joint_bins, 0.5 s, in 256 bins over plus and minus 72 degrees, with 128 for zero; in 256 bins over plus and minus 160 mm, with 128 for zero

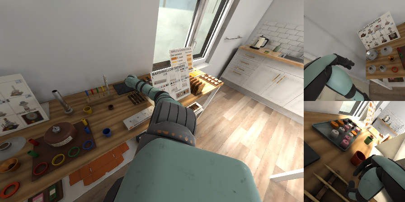R joints 11 58 8 62 52 -106 139, 326 -732 40, 10 -7 -99, -57 -82 0, 6, tips 14 26 90, 15 53 91, 5 37 63. L joints 135 74 -82 113 135 -107 103, 414 145 519, 0 0 -100, -100 0 0, 81, tips 13 10 103, 18 -89 104, 3 -90 105. Torso joints 267. Base. Head -73 42. Camera 69 -81 618, 15 -71 -69, -95 -30 10

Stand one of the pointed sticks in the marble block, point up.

130 126 124 122 123 136 126 19 128 128 128 128 128 128 128 128 128 128 128 128 128 128 128 128 255 128 128 128 128 128 128 128 128 128 128 128 128 128 128 128
